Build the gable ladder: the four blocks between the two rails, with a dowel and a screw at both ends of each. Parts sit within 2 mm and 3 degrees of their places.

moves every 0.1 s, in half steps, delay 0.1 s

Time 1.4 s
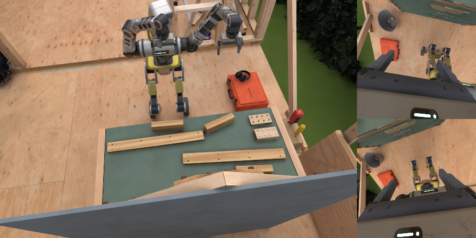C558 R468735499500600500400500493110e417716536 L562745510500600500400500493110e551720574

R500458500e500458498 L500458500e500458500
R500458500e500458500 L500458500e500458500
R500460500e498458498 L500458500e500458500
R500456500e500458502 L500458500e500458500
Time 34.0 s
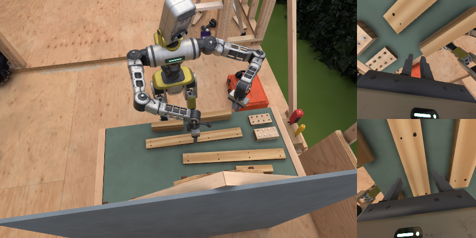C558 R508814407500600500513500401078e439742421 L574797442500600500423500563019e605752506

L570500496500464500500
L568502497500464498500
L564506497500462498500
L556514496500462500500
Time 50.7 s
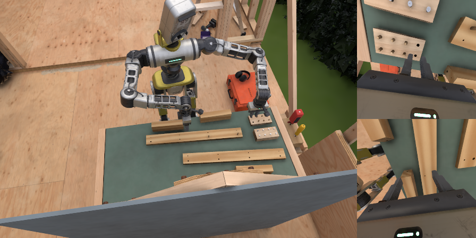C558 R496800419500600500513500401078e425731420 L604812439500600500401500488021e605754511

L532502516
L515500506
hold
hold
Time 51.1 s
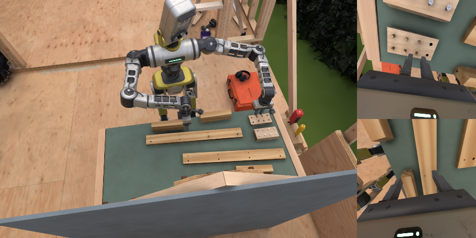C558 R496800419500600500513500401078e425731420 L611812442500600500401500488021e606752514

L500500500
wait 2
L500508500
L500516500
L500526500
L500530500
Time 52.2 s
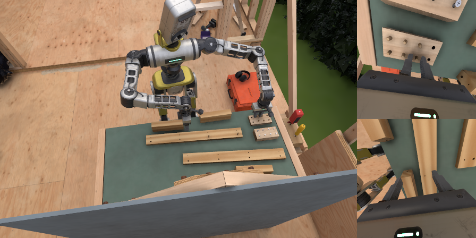C558 R496800419500600500513500401078e425731420 L611819442500600500401500488021e605754513

hold
L500500500500500500479
hold
hold
hold
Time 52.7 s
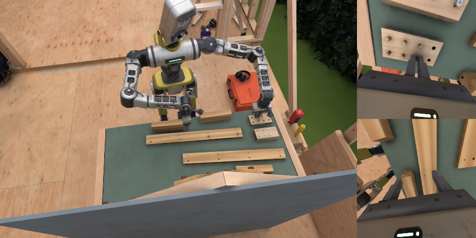C558 R496800419500600500513500401078e425731420 L611820442500600500401500488006e605755513

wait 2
L500488500
L500474500
L500448500
L500428500
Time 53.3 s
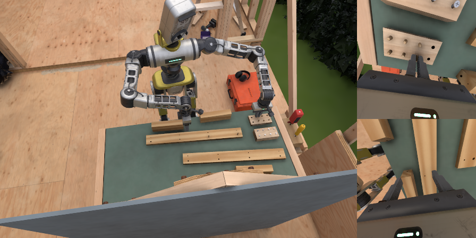C558 R496800419500600500513500401078e425731420 L611817442500600500401500488006e606754514

L500418500
L500420500
L500438500
L500462500
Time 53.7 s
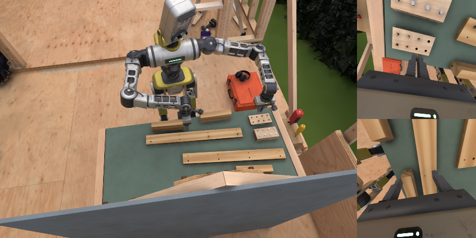C558 R496800419500600500513500401078e425731420 L611801442500600500401500488006e606750514

L500484500
hold
hold
hold
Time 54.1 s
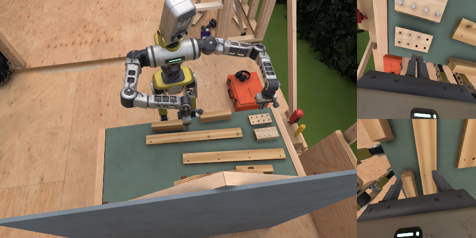C558 R496800419500600500513500401078e425731420 L611796442500600500401500488006e606749514

B499500496
B499500483
B500500466
R498500498500502500500 L497500496 B501500450
B500500439
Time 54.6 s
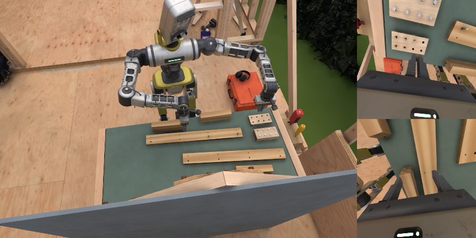C558 R491800419500600500508500400078e420731422 L607796436500600500400500492006e606749508

R498500500 B500500433
R498500502 L498498500 B500500434
B500500441
B500500453
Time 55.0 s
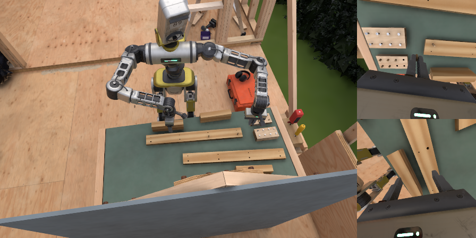C558 R469800418500600500486500401078e399731438 L586796410500600500401500513006e600749477

L502500502 B500500469
B500500487
R504500499 L505500503
hold
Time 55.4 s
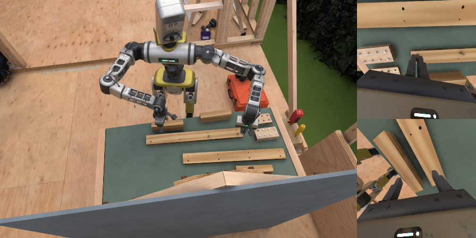C558 R461800419500600500479500402078e395731442 L577796401500600500402500521006e597749470

hold
hold
R497500506 L488502500
R492500517 L472504500500498500500
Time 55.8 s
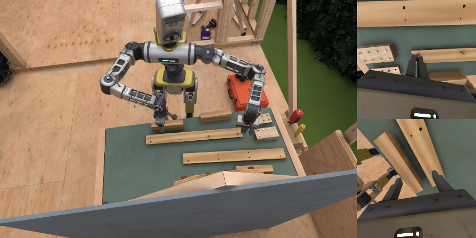C558 R462800419500600500479500402078e395731442 L578796402500600500402500521006e598749471

R483500535 L448510501500494500500
R477500550 L426514502500492500500
R476500556 L408516503500492500500
R475500554 L397516502500492500500
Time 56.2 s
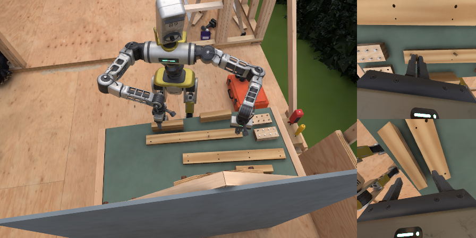C558 R459800425500600500479500402078e391731444 L568798402500600500402500517006e596751468

R481500539 L393518501500492500500
R487500524 L391520501500490500500
R495500511 L393520501500490502500
L395518503500490502500
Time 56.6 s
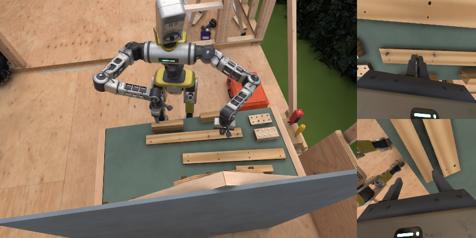C558 R455800434500600500479500402078e386730446 L545802403500600500401500511006e589758459

L393518503500492500500e447526451
R500500500 L393518503500492500500e440522450
L393518501500490500500
L393518501500490502500
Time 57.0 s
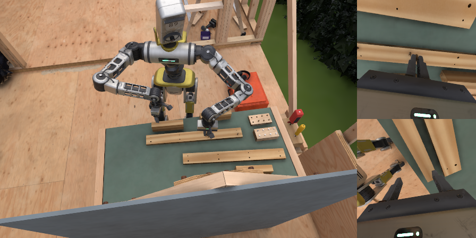C558 R455800434500600500479500402078e385730446 L523805403500600500400500504006e577764449

L393518501500490502500
L395518503500492500500
L404518503500492500500
L415516502498492500500
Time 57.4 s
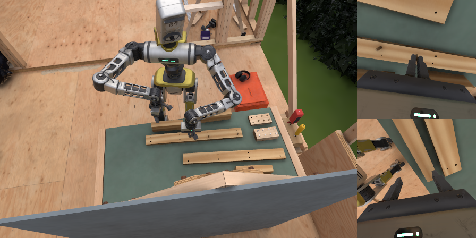C558 R455800434500600500479500402078e385730446 L500809404500600500400500497006e561769440

L439510500
L462506501500498500500
L484502500
hold
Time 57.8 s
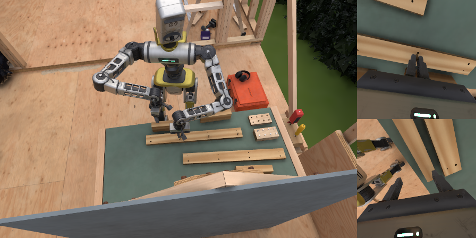C558 R455800434500600500479500402078e385730446 L486812404500600500400500493006e549771436

L500500500
hold
hold
L500506500
L500514502
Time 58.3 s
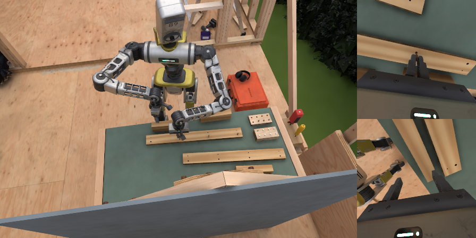C558 R455800434500600500479500402078e385730446 L486812404500600500400500493006e549771436

L500522502
L500526500
L500524500
L500520500
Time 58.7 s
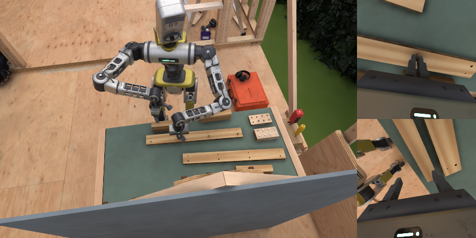C558 R455800434500600500479500402078e385730446 L486817404500600500400500493006e549773437

hold
hold
hold
L500506500500498500512
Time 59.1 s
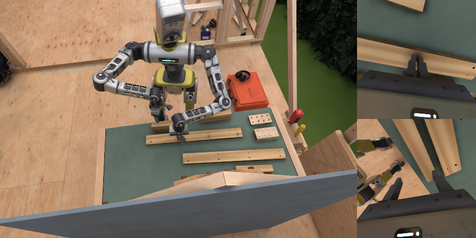C558 R455800435500600500479500402078e385730446 L486818404500600500400500493005e549774437

hold
hold
L500498500
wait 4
L500496500
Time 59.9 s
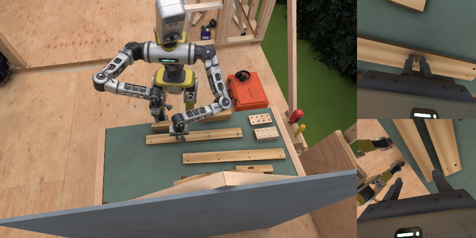C558 R455800434500600500479500402078e385730446 L486819404500600500400500492018e549774437

L500490500
L500480500
L500468500
L500466500e505478489
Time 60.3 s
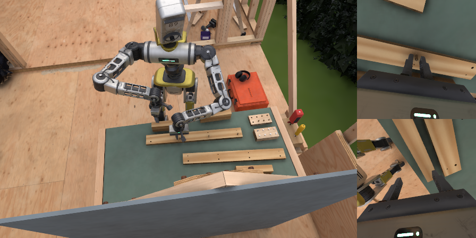C558 R455800434500600500479500402078e385730446 L486816404500600500400500492018e549773437

L500472500e507476489
L500484500e505484493
Le502492498
hold
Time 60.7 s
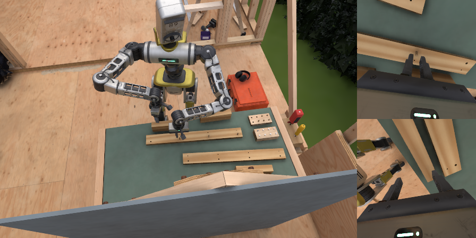C558 R455800435500600500479500402078e385730446 L486811404500600500400500492018e550769435

hold
hold
B500500504
B500500516
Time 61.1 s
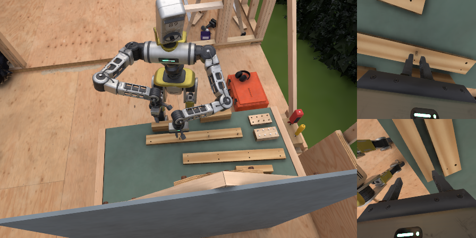C558 R455800434500600500479500402078e385730446 L486811404500600500400500492018e550769435

B500500533
R502500500 L502500500 B500500550
R504500499 L504500499 B500500561
B500500567
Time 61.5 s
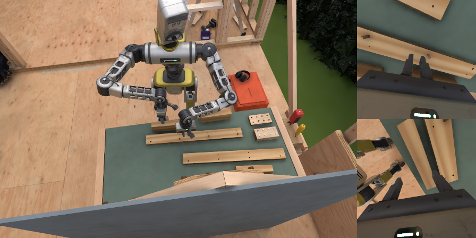C558 R464800433500600500490500401078e392730439 L498811406500600500402500481018e557769442

B500500568
B500500564
B500500554
B500500540
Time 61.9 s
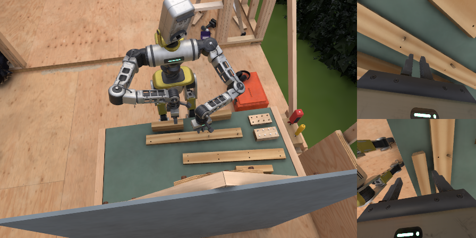C558 R482800432500600500509500400078e410730424 L520811413500600500407500463018e570769459

L498500500 B500500523
R498500500
R496500499 L496500499
hold
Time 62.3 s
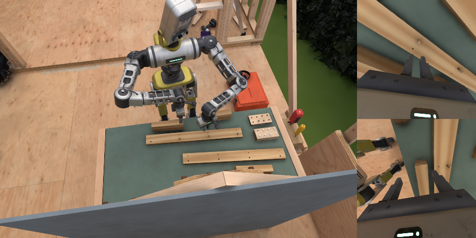C558 R486800433500600500515500401078e418730419 L526811416500600500410500457018e575769467

R500500500 L500500500
hold
hold
hold
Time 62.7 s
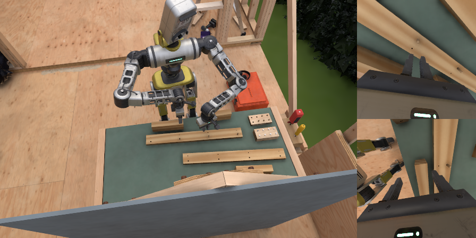C558 R486800433500600500515500401078e417730419 L526811415500600500409500458018e574769467

L512500502500502500503
L531500506
L558502512500506500500
L581502519500508500500
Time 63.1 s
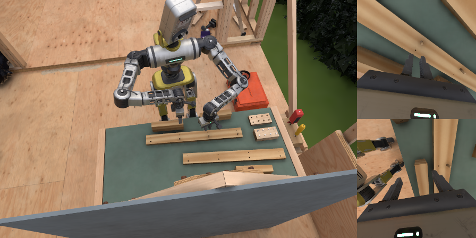C558 R486800433500600500515500401078e417730419 L530811416500600500409500459018e576769468

L600502522500510500503
L609502525500512500500
L611502525500512500500
L611502525500512500500
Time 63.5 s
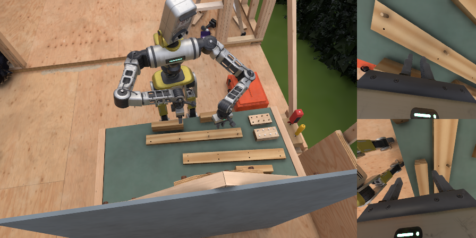C558 R486800433500600500515500401078e417730419 L551811421500600499406500466021e588767480

L612502523500512500500
L612502523502512500500
L613502525502510500500e532472552
L611502525500510498500
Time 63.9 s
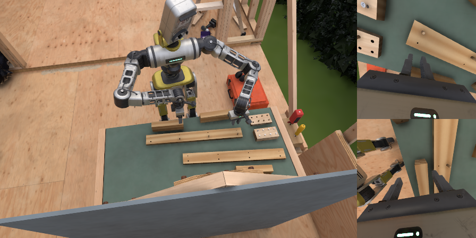C558 R486800433500600500515500401078e417730419 L575811426500600500403500475021e597763493

L611502525500512498500
L610502523500512500500
L604502522500512500500
L592502519500510500500
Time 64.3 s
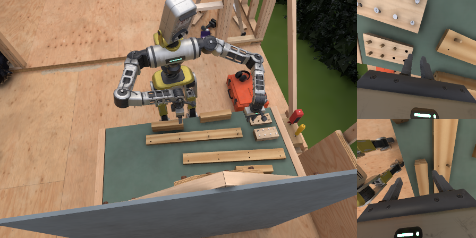C558 R486800433500600500515500401078e417730419 L601812431500600500401500483021e603757504

L567502515500508500500
L542500510
L519500503500502498500
L506500501
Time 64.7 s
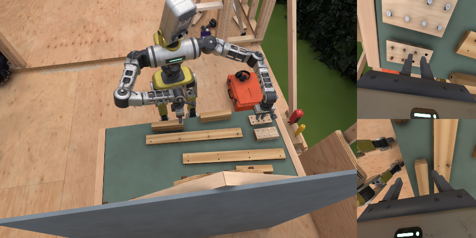C558 R486800433500600500515500401078e417730419 L612812434500600500401500487021e604756506

hold
L500500500
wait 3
L500508498
L500516498
L498526498
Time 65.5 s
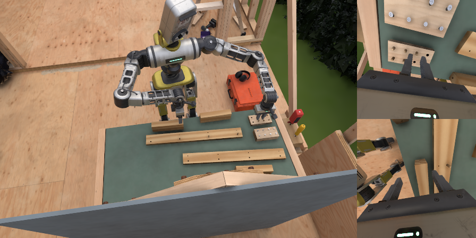C558 R486800433500600500515500401078e417730419 L612813434500600500401500487021e604756505

L498530498
L500528500
L502522500
hold
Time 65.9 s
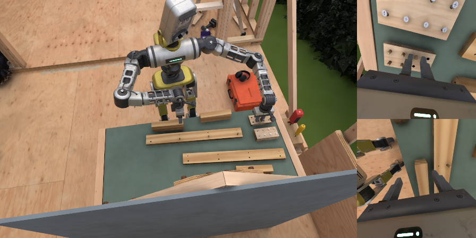C558 R486800433500600500515500401078e417730419 L611818433500600500401500487021e603758505

L500504500
hold
L500500500500500500479
hold
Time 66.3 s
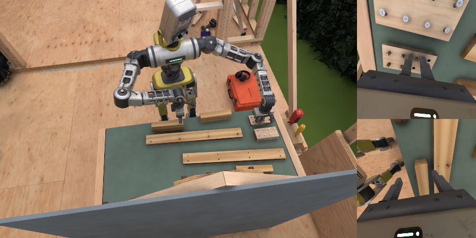C558 R486800433500600500515500401078e417730419 L612820433500600500401500487021e603759505

hold
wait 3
L500488500
L500472500
L500448500
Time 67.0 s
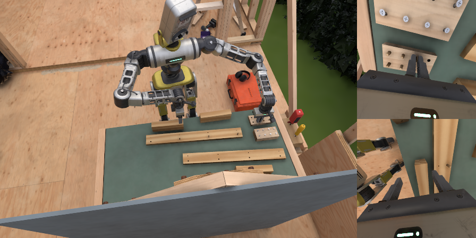C558 R486800433500600500515500401078e417730419 L612819433500600500401500487006e603759505

L500430502
L500418502
L498418500
L500438500e504478497
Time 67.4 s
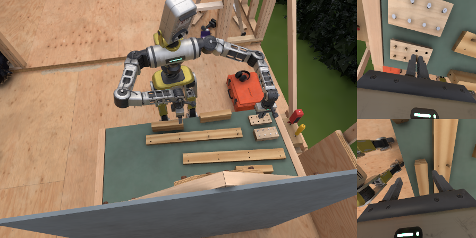C558 R486800433500600500515500401078e417730419 L612805433501600500401501487006e604755505

L500462500e503480495
L500484500e501490496
hold
hold
